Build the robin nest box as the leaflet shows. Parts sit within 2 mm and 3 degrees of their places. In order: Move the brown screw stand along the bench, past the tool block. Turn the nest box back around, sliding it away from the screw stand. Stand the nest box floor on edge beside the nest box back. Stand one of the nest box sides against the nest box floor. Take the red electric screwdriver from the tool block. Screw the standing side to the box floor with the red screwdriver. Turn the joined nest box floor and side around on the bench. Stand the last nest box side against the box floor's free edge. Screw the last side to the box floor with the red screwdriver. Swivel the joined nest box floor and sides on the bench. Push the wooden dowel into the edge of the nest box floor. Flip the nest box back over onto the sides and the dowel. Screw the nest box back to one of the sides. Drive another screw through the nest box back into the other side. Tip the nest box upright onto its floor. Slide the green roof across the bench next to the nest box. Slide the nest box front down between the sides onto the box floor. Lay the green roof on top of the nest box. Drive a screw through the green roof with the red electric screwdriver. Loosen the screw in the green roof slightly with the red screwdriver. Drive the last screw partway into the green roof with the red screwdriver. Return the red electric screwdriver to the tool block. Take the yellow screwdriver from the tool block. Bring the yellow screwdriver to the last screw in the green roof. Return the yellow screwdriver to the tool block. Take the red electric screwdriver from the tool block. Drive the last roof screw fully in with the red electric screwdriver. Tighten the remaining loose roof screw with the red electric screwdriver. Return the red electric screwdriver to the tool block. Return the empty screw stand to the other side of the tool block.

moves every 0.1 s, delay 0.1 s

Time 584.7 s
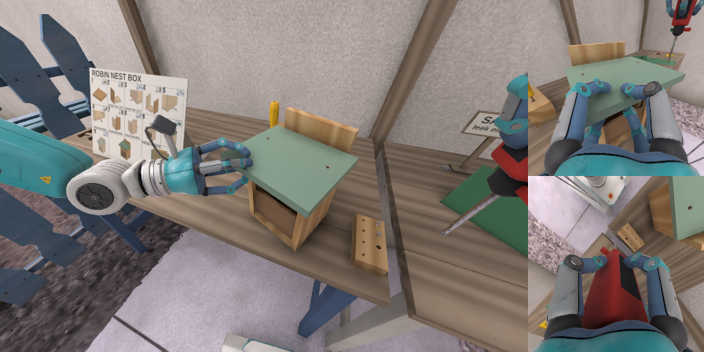C542 R560520279498600499539501592034t500475622i522500622m500523622r475500622e627464251 L493550311597502524518430431017t500518621i519500622m500487622r487500622e385503292 E512542

Rm503453450 Li454498442r543499442
Rm503453450 Li454498442r543498442
Rm503453450 Lt500467474i454498442r543498442
Rm503453450 Li454498442r543498442
Rm503453450 L500499500i454498442r543498442
Rm503453450 L500500500i454498442r543498442
Rm503453450 L500501499i454498441r543498441
Rm503453450 L500501499i454498441r543498441
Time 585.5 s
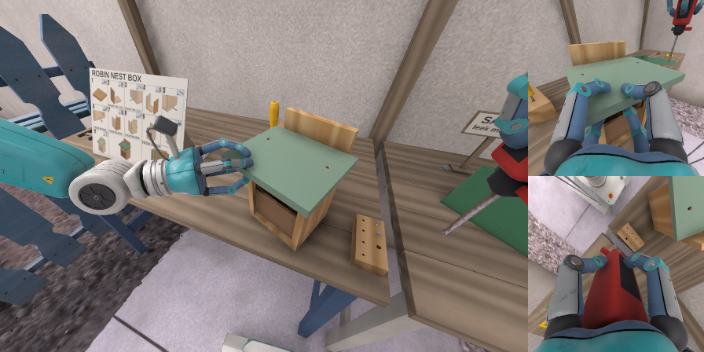C542 R560520279498600499539501592034t500475622i522500622m500523622r475500622e627464251 L493551311597502524518430431017t500518621i519500622m500487622r487500622e386503292 E512542

Rm503453450 L499501499i454498441r543498441
Rm503453450 L499501499i454498441r543498441
Rm503453450 L500498499i454498441r543498441
Rm503453450 Li454498441m500545440r543498441
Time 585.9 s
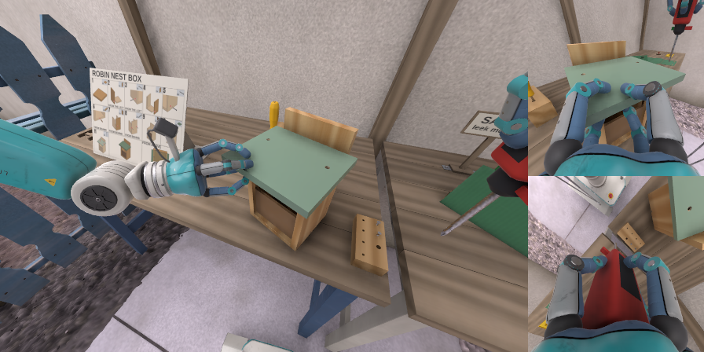C542 R560520279498600499539501592034t500475622i522500622m500523622r475500622e627464251 L493551311597501524518430431017t500518621i519500622m500487622r487500622e386503292 E512542

Rm503453450 Li454498441r543498442
Rm503453450 Lt500467475i454498441r543498442
Rm503453450 Li454498441r543498441
Rm503453450 Li454498441r543498441
R500498500m503453450 Li454498441r543498442
R501501503m503453450 Li454498441r543498442
R501505507m503453450 Li455498440r543498441
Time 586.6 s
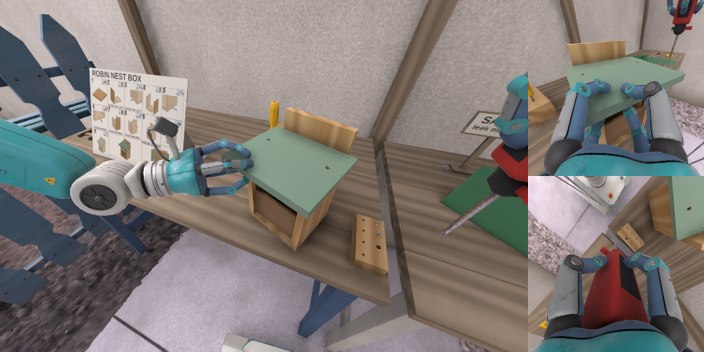C542 R560520280498600499539501592034t500475622i522500622m500523622r475500622e627464251 L493551311597501524518430431017t500518621i519500622m500487622r487500622e386503292 E512542

R503510513m503453450 Li455498440m500545441r543498441
R504514519m503453450 Li455498440r543498441
R506520526m503453450 Li455498440m501545442r543498441
R507525531500499500500m503453450 Li455498440r543498441
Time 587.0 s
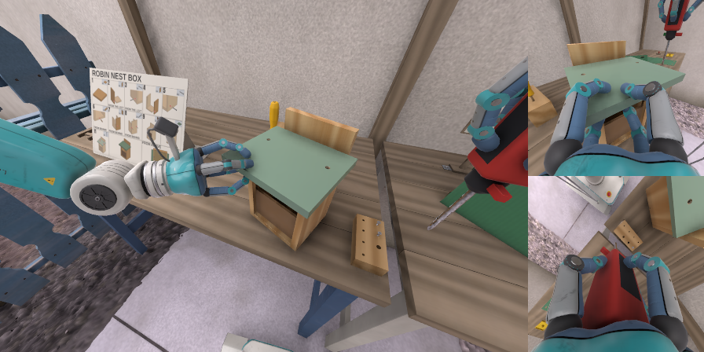C542 R561526287498600499539502592034t500475622i522500622m500523622r475500622e626469253 L493551311597501524518430431017t500518621i519500622m500487622r487500622e386503292 E512542

R508526534m503453450 Li455498440r543498441
R507525533501499500500m503453450 Li455498440r543498441
R506522528m503453450 Li455498440r543498441
R505518522m503453450 Lt500468476i455498441r543498441
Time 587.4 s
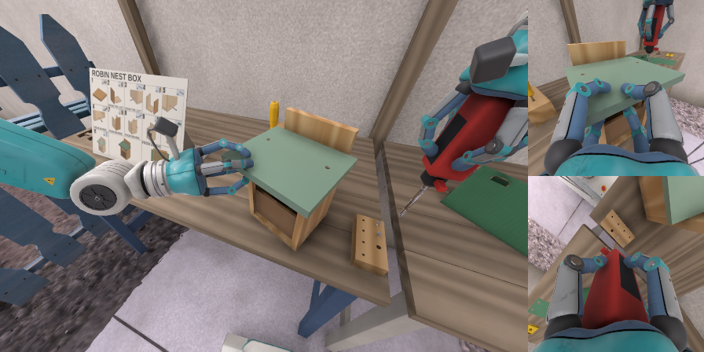C542 R565538301498600499538502593034t500475622i522500622m500523622r475500622e622476257 L493551311597501524518430431017t500518621i519500622m500487622r487500622e386503292 E512542

R504511515m503453450 Li455498441r543498441
R502506510m503453450 Li455498440r543498441
R501502504m503453450 Li455498440r543498441
R500499500m503453450 Li455498440r543498441
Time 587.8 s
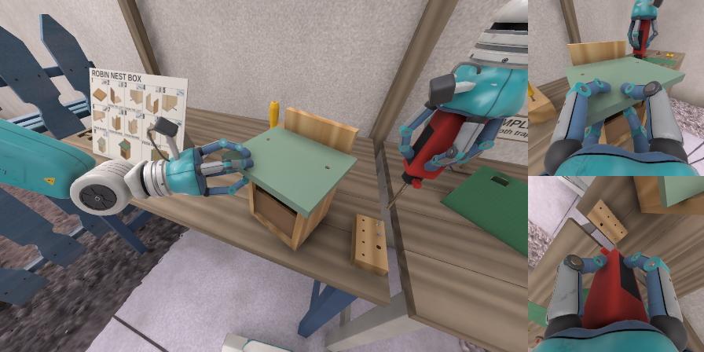C542 R567544307498600499538502593034t500475622i522500622m500523622r475500622e620478259 L493551311597501524518430431017t500518621i519500622m500487622r487500622e386503292 E512542

Rm503453450 Li455498441r543498441
Rm503453450 Li455498440r543498441
R500498499m503453450 Li455498440r543498441
R500501499m503453450 Li455498440r543498441
R501505498m503453450 Li455498440r543498441
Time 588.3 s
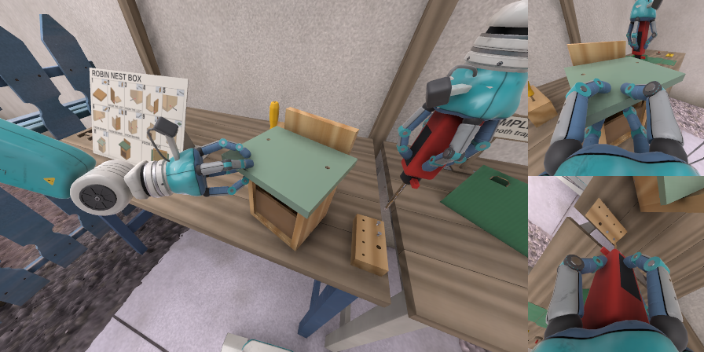C542 R567545307498600499538501593034t500475622i522500622m500523622r475500622e620478258 L493551311597501524518430431017t500518621i519500622m500487622r487500622e386503292 E512542

R500510496501500499500m503453450 Li455498440r543498441
R500513496m503453450 Li455498440m501545442r543498441
R501513497m503453450 Li455498440m501545442r543498441
R502512498m503453450 Lt500468477i455498440m501545442r543498441
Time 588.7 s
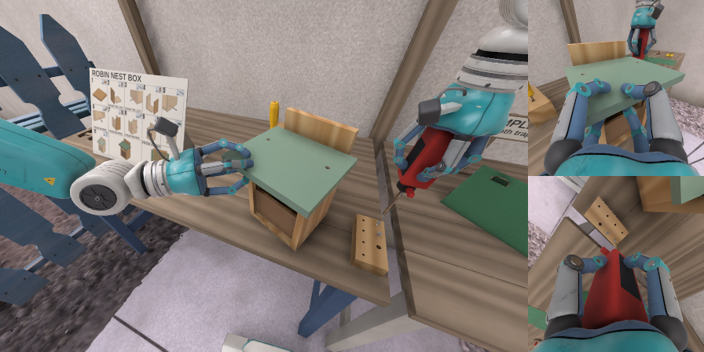C542 R567551306499600500538500593034t500475622i522500622m500523622r475500622e620481258 L493551311597501524518430431017t500518621i519500622m500487622r487500622e386503292 E512542

R501508499m503453450 Li455498440m501545442r543498441
R500502499m503453450 Li455498440m501545442r543498441
R499499499m503453450 Li455498439m501545442r543498441
Rm503453450 Li455498440r543498441
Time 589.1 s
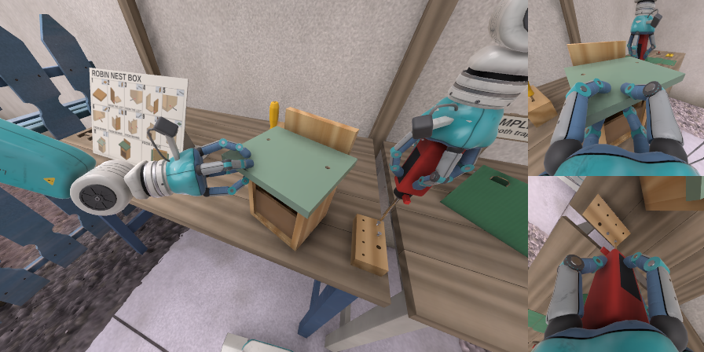C542 R567553306499600500538500593034t500475622i522500622m500523622r475500622e620483258 L493551311597501524518430431017t500518622i519500622m500487622r487500622e386503292 E512542

Rm503453450 Li455498440m501545443r543498441
Rm503453450 Li455498440m501545443r543498441
Rm503453450 Li455498440r543498441
R500499499i453500447m503453450 Li455498439m501545442r543498441
R500500499m503453450 Li455498439r543498441
R500501499m503453450 Li455498439m501545443r543498441
R500501499m503453450 Li455498440m501545443r543498441
